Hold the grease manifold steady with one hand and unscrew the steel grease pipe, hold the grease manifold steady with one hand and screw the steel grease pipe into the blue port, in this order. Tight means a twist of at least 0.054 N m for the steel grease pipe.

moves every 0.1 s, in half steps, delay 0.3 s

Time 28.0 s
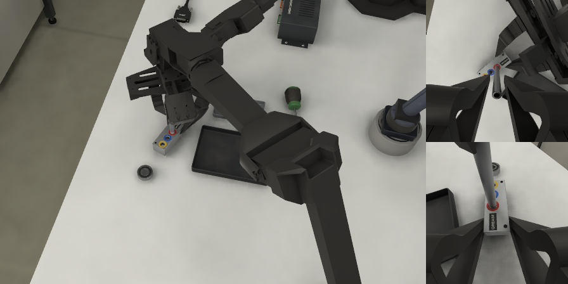C557 R492718397463570439413498550029 L490699393500600497599500513020

L494464506508644504500
L493466505508644504500
L493466505508644504500
L493466505505644502500
L495466504505644502500
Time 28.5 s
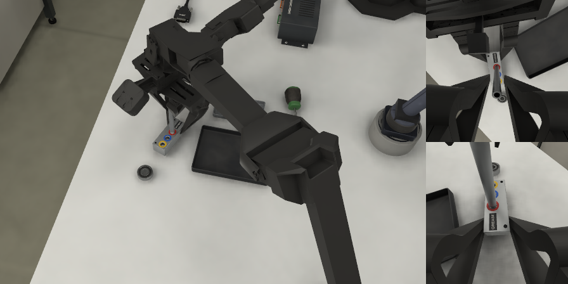C557 R492718397463570439413498550029 L491699393501600497559497420020

L494466502505644502500
L493466505508644504500
L493468505508644504500
L493468505508644504500
L494468502505644502500
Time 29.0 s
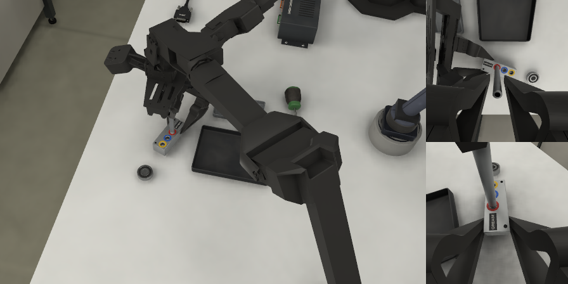C557 R492718397463570439413498550029 L491699393501600497468498405020

L494468502505644502500
L494468502505644502500
L495468504505644502500
L495468504505644502500
L495468504506644504500
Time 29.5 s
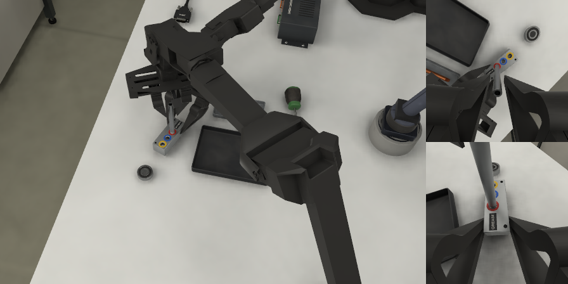C557 R492718397463570439413498550029 L490699393500600498402500482020

L493468505506644504500
L495468504506644504500
L497468503505646502500
L497468503505646502500
L497468503505646502500
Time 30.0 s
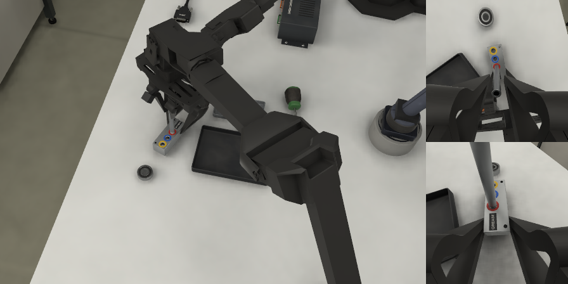C557 R492718397463570439413498550029 L490699393500600498445502584020

L496470501505644502500
L496470501505636502500
L496470501505596502500
L496468501506552504500
hold
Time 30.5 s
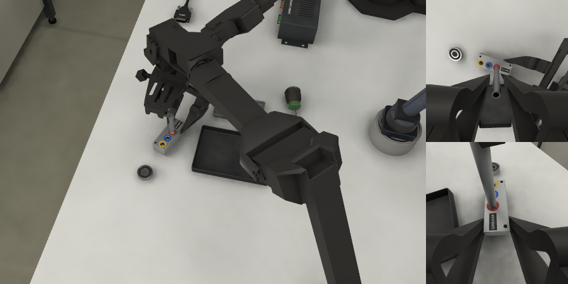C557 R492718397463570439413498550029 L490699393500600498547502588020

hold
L497468503508502504480
hold
hold
hold
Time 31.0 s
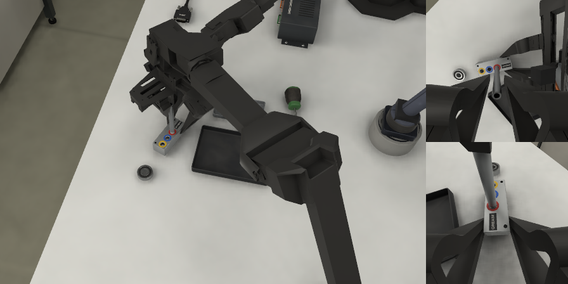C557 R492718397463570439413498550029 L490699393500600498573502569020

L496466501506492504500
L498468501506452504500
L498468501506404504500
L500468500506370504500
L500468500508358504500
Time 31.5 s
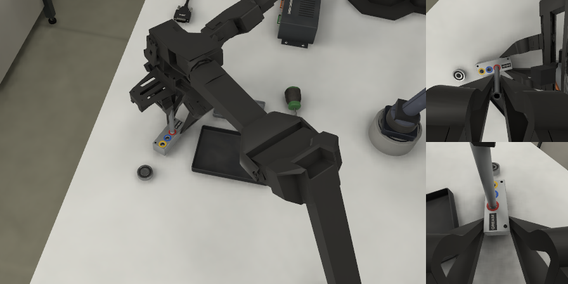C557 R492718397463570439413498550029 L490699393500600498573501569009

L500468500508356504500
L501468502508356504500
L501468502506356504500
L501468502506356504500
L499468504506356504500
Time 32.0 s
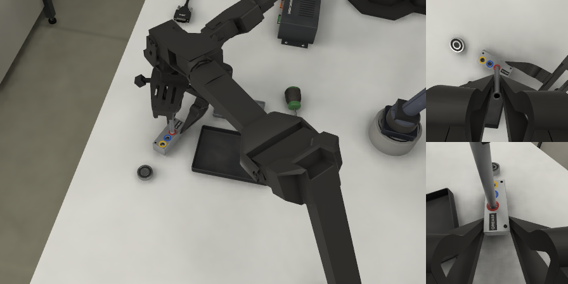C557 R492718397463570439413498550029 L490699392500600498486502599009

L499468504506356504500
L499468504506356506500
L499468504506356506500
L498468505506356506500
L498468505506356506500
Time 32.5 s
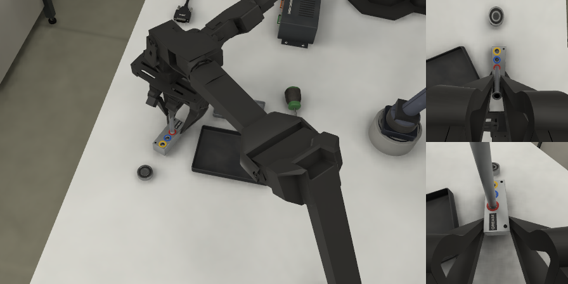C557 R492718397463570439413498550029 L490699392500600498407501536009

L498468505508356506500
L497466503508356506500
L495466504508356506500
L495466504506356506500
L495466504506356506500
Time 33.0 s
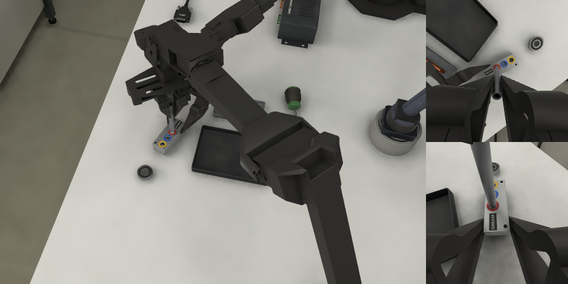C557 R492718397463570439413498550029 L491699392501600498423499436009

L497466503506356506500
L494466502506356506500
L494464502506356506500
L494464502506356506500
L494464502506356506500
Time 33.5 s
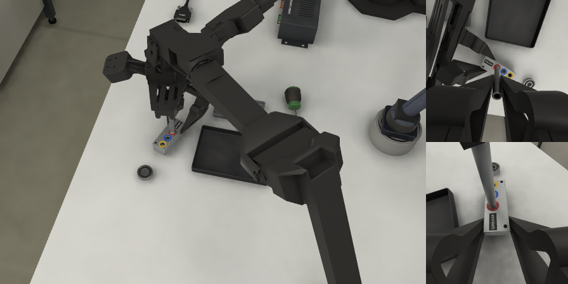C557 R492718397463570439413498550029 L491699392501600498518498402009

L494464502506356506500
L494464502506354506500
L494464502506354506500
L494464502506362506500
L494466502506400506500
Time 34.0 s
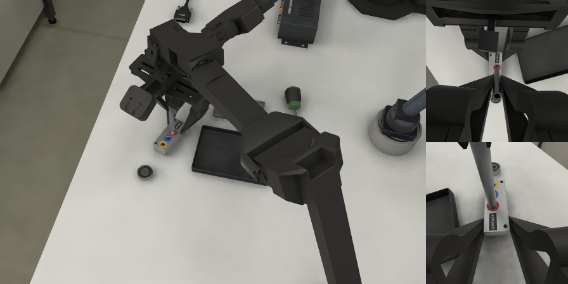C557 R493718396463570439413498550029 L491699392501600498595499468009

L494466502506442504511
hold
L495466504508490504500
hold
L493466505508504506500
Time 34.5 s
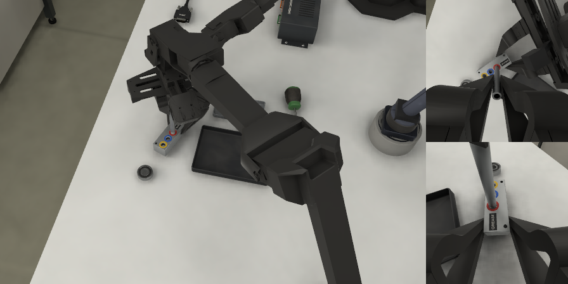C557 R493718396463570439413498550029 L491699392500600497591501540013

L493466505508546504500
L494466502506594504500
L494466502506628504500
L494466502506640504500
L494466502505644502500
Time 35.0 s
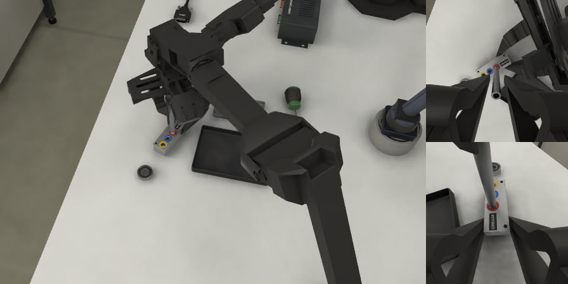C557 R493718396463570439413498550029 L491699392501600498595500530020

L494466502505644502500
L494466502505644502500
L493466505507644502500
L493466505507644502500
L493468505507644502500
